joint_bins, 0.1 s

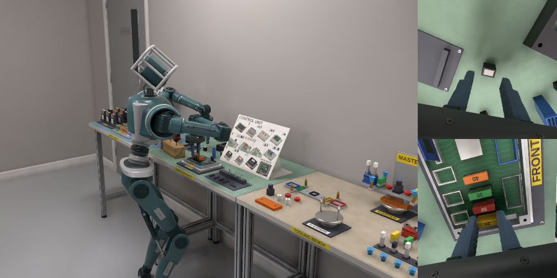R joints 77 10 -91 116 -104 92 -3, 290 30 59, 0 0 -100, -95 -31 0, 28. L joints 94 56 -106 113 -93 78 -93, 415 239 64, 0 0 -100, 49 -87 0, 39. Torso joints 406. Base. Camera -420 -2356 880, 30 91 -28, 95 -32 0

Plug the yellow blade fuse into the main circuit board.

127 128 127 127 127 127 128 41 128 128 128 128 128 128 128 91 128 128 128 128
